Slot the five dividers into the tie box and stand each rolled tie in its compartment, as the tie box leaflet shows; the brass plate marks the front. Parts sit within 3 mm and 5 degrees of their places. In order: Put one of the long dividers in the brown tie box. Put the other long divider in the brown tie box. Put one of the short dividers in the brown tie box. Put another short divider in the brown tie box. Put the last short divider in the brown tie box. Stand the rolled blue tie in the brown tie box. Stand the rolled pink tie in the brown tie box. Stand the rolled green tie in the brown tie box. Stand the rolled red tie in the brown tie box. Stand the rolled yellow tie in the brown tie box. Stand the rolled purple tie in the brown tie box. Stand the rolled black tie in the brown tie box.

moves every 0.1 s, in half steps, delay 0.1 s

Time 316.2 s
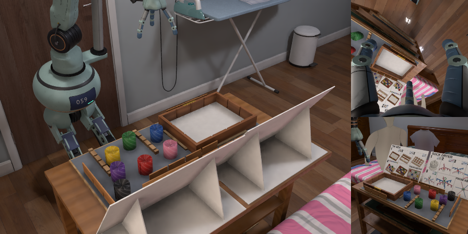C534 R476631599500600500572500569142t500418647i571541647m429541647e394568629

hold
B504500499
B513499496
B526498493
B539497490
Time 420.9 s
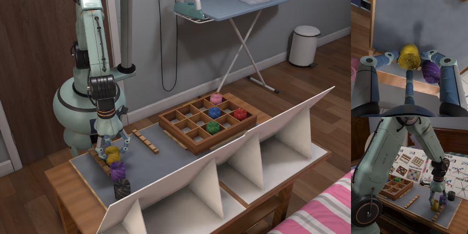C534 R440700493500600500550500413051t500466646i529517646m471517646e424576553

Rt500504500i496497500m504498500
Rt500499500i501500500m504497500
Rt500501499i498498499m502499499
Rt500505499i493496498m505497498
Rt500509498i488494497m509495497
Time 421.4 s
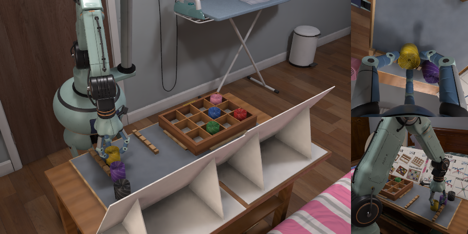C534 R440700493500600499550500413048t500467646i529516647m474515647e424576553

Rt500510497i488494496m510494496
hold
hold
Rt500507498
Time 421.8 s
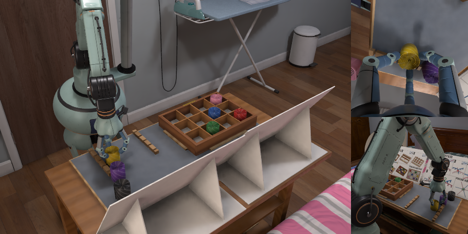C534 R440700493500600499550500413045t500469646i526516646m474515646e424576553

hold
hold
hold
R500496500
R500476500
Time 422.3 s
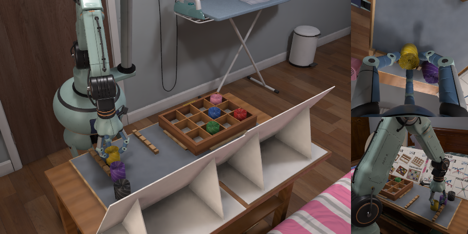C534 R440700493500600499550500413044t500470646i526515646m474515646e424576553

R502452501
R510422506
R525408517500496500500
R561436536500490500500
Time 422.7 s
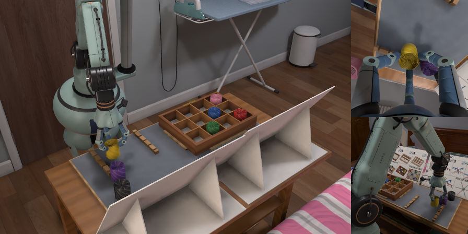C534 R441689494500600499549499413044t500470646i525515646m474515646e423572560

R595476554500484500500
R610496564502480501500
R612500565502480501500
R612502565500480500500
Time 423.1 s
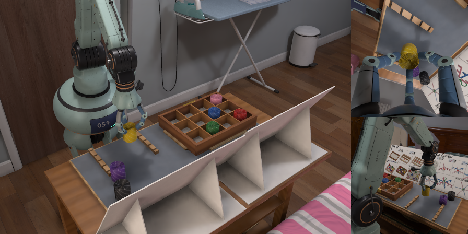C534 R462680506499600499560500420043t500470646i525515646m474515646e425569569

R612502565501482498500
R612502565503482499500
R612502565503480499500
R613506568501480498500
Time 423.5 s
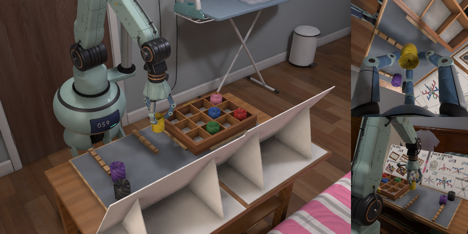C534 R483680519499600499569500428043t500470646i525514646m474515646e431571569

R606512563501482498500
R569542541501488498500
R533572520502494496500
R512570507
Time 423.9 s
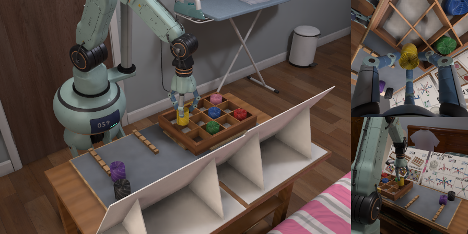C534 R504685531499600498578500437043t500470646i525514646m474515646e442575568

R504550502
R500526500t500507498i491496497m510494497
hold
hold
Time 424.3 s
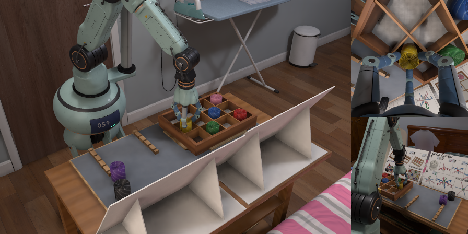C534 R506696532500600499579499438043t500470646i525514646m474515646e447578566

hold
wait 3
R500504500
R500510500
R500512500
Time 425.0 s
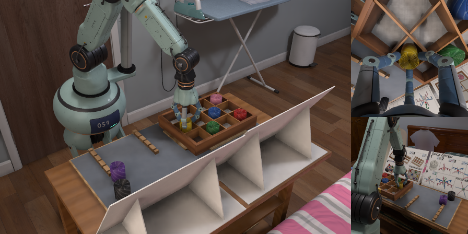C534 R506697532500600499579499438043t500470646i525515646m474515646e447579565

R503510499t500505498i493498498m507495497
Rt500502499i498499499m503498499
R500500500t500499500i501500500m499501500
Rt500497500i503501500m497502500
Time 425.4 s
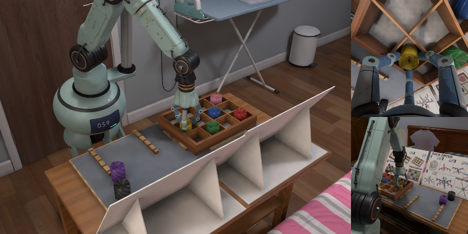C534 R506698532500600499578499438044t500470646i526515646m474515646e448579565

Rt500495500i504502500m496503500
Rt500493500i506504500m494503500
Rt500496500
Rt500498501
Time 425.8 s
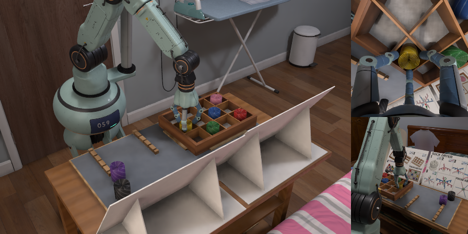C534 R506698532500600499579499438054t500464646i530517646m470517646e448579565

hold
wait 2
Ri500500501
R500496500
R498472499
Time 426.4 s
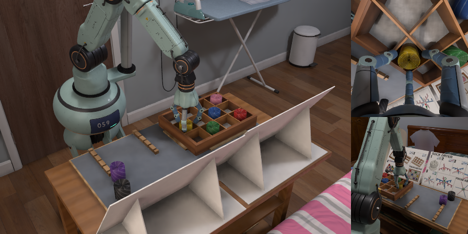C534 R506698532500600499579499438061t500462647i533519647m467519646e448579565

R492450493t500498500i501501500m499501500
R465452464
R436468435m499501500
R418484416
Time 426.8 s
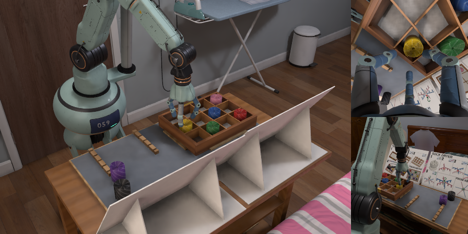C534 R501689527500600499579499438063t500461647i534520647m466519646e443576566

R412494410
R408498408
R408498408499498502500
R410500409
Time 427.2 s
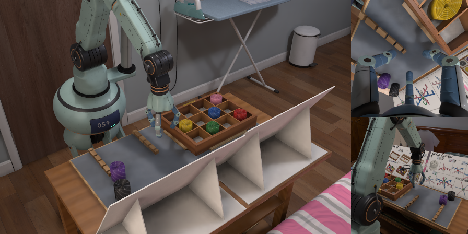C534 R481688507501600500579499438063t500460647i534520647m466520646e435575562

R412500410
R408500408
R409500406
R414504410
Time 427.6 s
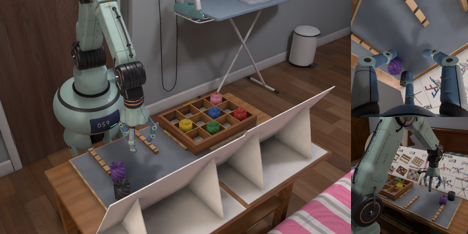C534 R461687487501600500579499439063t500460647i534520647m466520646e430577554

R424510421
R453522452
R482532482
R497522497
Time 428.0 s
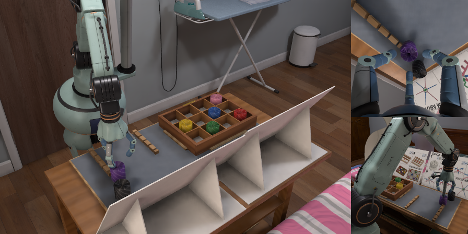C534 R448691473500600500579499439063t500460647i534520647m466520646e427582545

hold
R502500501500500500500
R502500501
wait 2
R498518499
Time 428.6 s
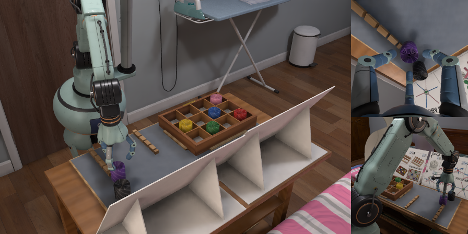C534 R448692473500600499579500439063t500460647i534520647m466520646e427583544

R499534497
R499534497
R498526499t500505500i496497500m504498500
hold
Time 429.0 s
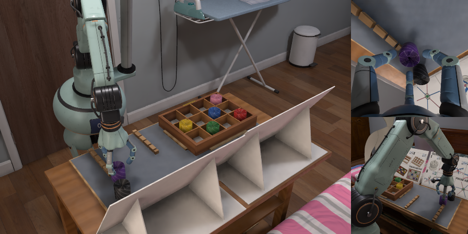C534 R447699473500600500579500439063t500460647i534520647m466520646e428585540

R500502500498502499500t500505500i496497500m504498500
Rt500505500i495497500m504498500
R500500500500500500500t500505500i495497500m504498500
Rt500505500i495497500m504498500
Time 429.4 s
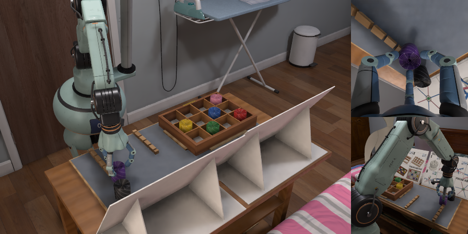C534 R447699473500600499579499438051t500467647i529517647m471517646e428585541

Rt500501500i499500500m504498501
Rt500502499i497498499m501499500
Rt500506498i493496497m505497498
Rt500509497i488493496m509495496
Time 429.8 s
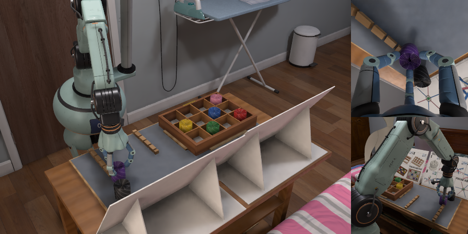C534 R447699473500600499579499438048t500469647i528516647m473516647e428585541

Rt500510497i488493496m511494496
hold
Ri489493496
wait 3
R500496500
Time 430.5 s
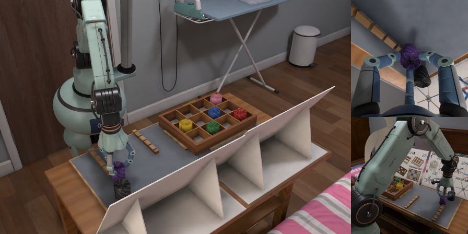C534 R447700473500600499579499438044t500470646i526516646m475515646e428585541

R500480500
R502458501
R505428504
R509412515500498500500
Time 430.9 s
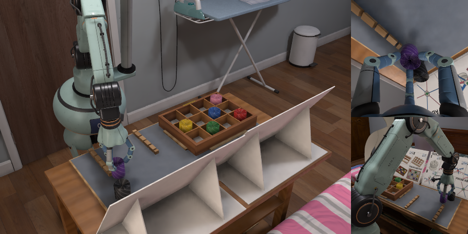C534 R448693473500600499579499438043t500470646i526515646m475515646e427583543

R531432545500492500500
R557466577502486501500i491492496m508494497
R570488593502484501500
R569496595500482500500
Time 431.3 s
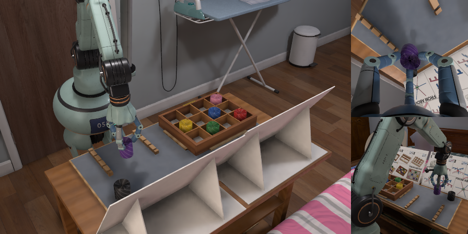C534 R456681485500600499583499444043t500470646i526515646m475515646e427576554

R568500593501482498500
R569500595503484499500
R571500596502484501500
R571500596502482501500
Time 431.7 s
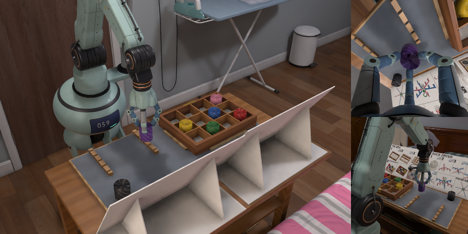C534 R472680506500600499590499455043t500470646i526514646m475515646e428571565

R571500596503482499500
R569502595501484498500
R570500593501484498500
R571500596503482499500
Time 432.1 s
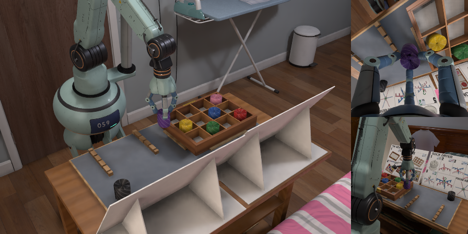C534 R487681527500600498595499467043t500470646i526514646m475515646e430569572

R571500596503482499500
R570502593503484499500
R568508593503484499500
R561520583501484498500
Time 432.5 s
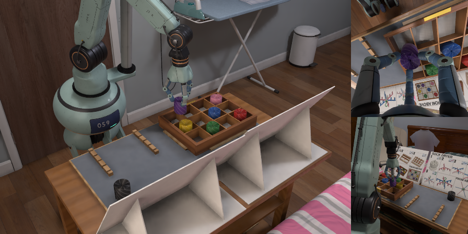C534 R502681548500600499598500480043t500470646i526514646m475515646e434570575

R541546553501490498500
R517568522
R505564504
R501542498
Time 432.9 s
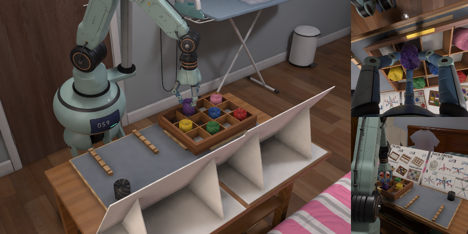C534 R510693558500600499599500486043t500470646i526514646m475515646e445574575

R500522500
hold
Ri491494497m508493496
hold
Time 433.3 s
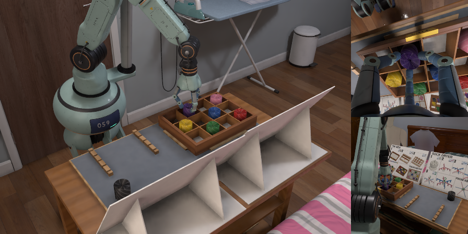C534 R510696558501600499599499486043t500470646i526514646m475515646e446575575

hold
hold
hold
R500504500
R500508500
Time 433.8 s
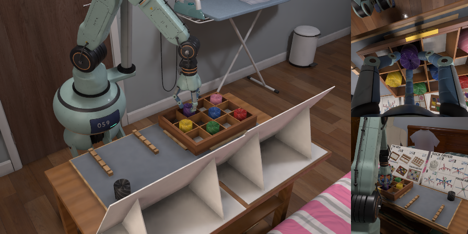C534 R510696558501600499599499486043t500470646i526514646m475514645e446575575

R498510499
R497510501t500507498i493495498m506495498
Rt500502499i498498499m502498499
Rt500499500i501500500m499501500
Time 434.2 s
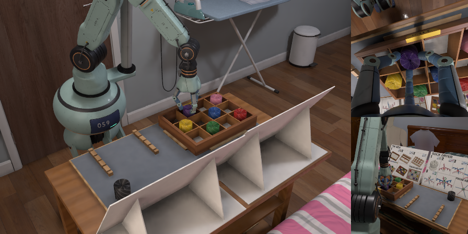C534 R509698558501600499599499486043t500470646i526514646m475514646e447576574

Rt500497500i503502500m497502500
Rt500495500i504503500m496502500
Rt500493500i506504500m494504500
Rt500495500i504503500m496503501
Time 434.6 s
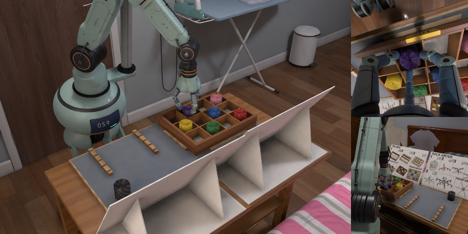C534 R509698558501600499599499486054t500464647i530517646m470517646e447576574

Rt500498500
hold
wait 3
R501496498
R501474498
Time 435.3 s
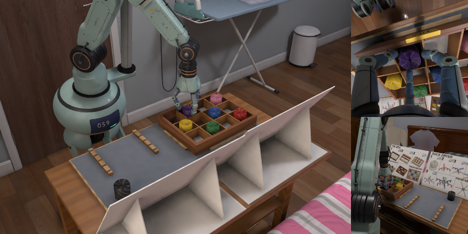C534 R509698558501600499599499486060t500462647i533519646m468519647e447576574

R497452492t500498500i502501500m498501500
R477454460
R460464423
R450482400
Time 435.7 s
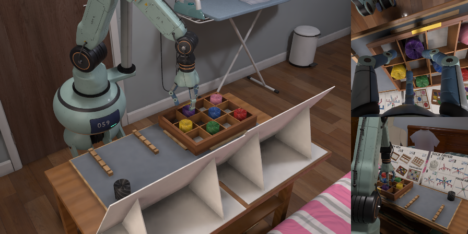C534 R506689552501600499599499486063t500460647i534520646m466520647e442573575

R447494392
R443500390
R442500390499500502500
R442500388
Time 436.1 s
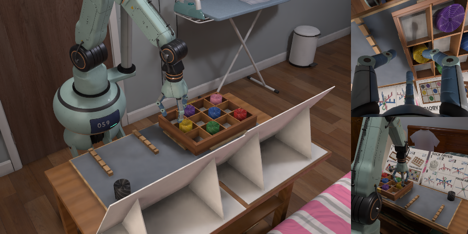C534 R493687525501600500599499486063t500460647i534520646m466520647e436573567

R443502390
R443500390
R445500391
R444500388
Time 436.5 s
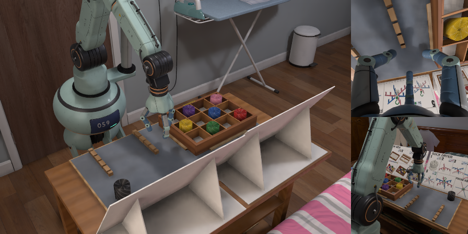C534 R482687504501600500599499486063t500460647i534520646m466520647e435575561

R444502388
R442500388
R443500390
R445502391
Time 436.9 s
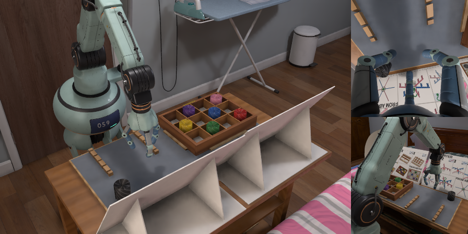C534 R469687479501600500599499486063t500460647i534520646m466520647e434581549

R445502391
R447506396500500500500
R453512409
R473522446
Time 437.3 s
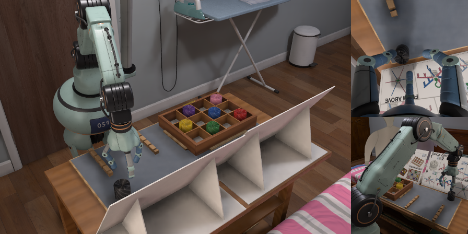C534 R456688454501600501599499486063t500460647i534520646m466520647e431595531

R489530478
R499522497
hold
hold
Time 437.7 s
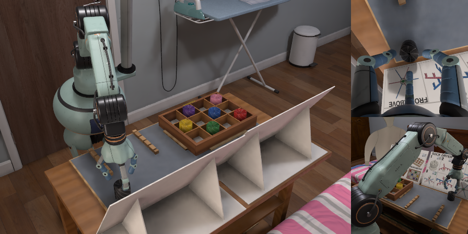C534 R455692451501600500599499486064t500460647i534520646m466520647e431598529

hold
hold
R499518502
R497534501
R499532502
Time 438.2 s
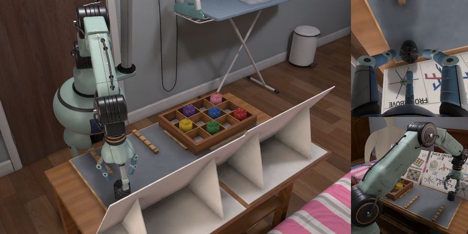C534 R455694452501600500599499486064t500460647i534520646m466520647e431598528

R499524502t500505500i496498500m504497500
R499514502
Rt500505500i496498500m504497500
Rt500505500i496498500m504498500
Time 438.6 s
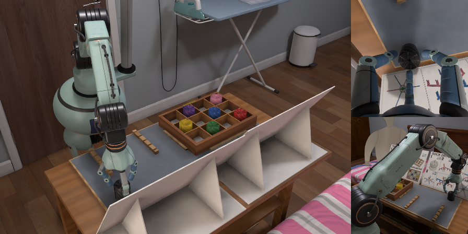C534 R454699452501600500599499486057t500464647i532519646m468518647e431600527

Rt500505500i496498500m504498500
Rt500505500i496498500m504498500
Rt500501500i496497500m504498500
Rt500502499i497498499m503498499
Rt500506498i493496498m507496497
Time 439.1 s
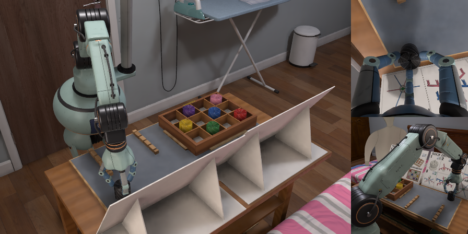C534 R454699452501600500599499486048t500469647i528516647m472516647e431600527

Rt500510497i489494496m511494496
Rm511494496
hold
hold
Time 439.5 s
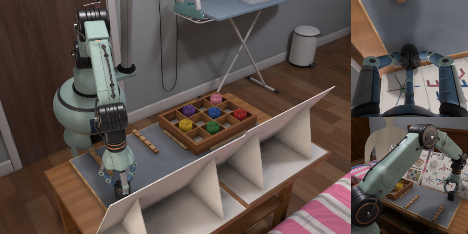C534 R454699452501600500599499486045t500470646i527516646m474515646e431600527

hold
R500498500
hold
R500496500
R500478500
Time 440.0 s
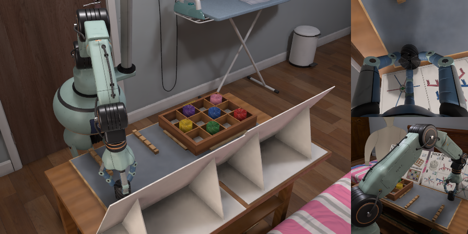C534 R454699452501600500599499486044t500470646i526516646m474515646e431600527

R502454501
R504424510
R511408526
R527432565i492493497m508494497
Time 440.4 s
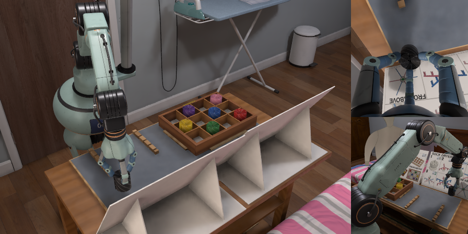C534 R455687453501600500599499486044t500470646i526516646m475515646e431596530

R543472602500498500500
R549494613
R549498617
R549500617
